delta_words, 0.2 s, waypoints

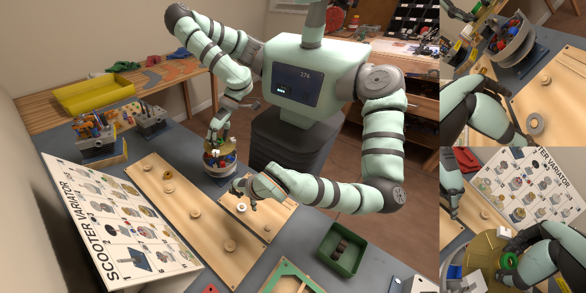R -16 424 510, -2 100 0, -75 -1 -66, 23, tips 12 20 104, 20 55 105, 5 56 105. L 49 527 353, 0 100 0, 74 0 -68, 56, tips 12 7 104, 13 -86 105, 5 -37 62. Base. Camera 580, -2 66 75, 100 4 0

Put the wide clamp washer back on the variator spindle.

R up 1 tipaway 0 close 15t501514497i499492498m500493498 L down 3 near 2 cw 2 close 1t500500500i500501500m500500500 B500500500
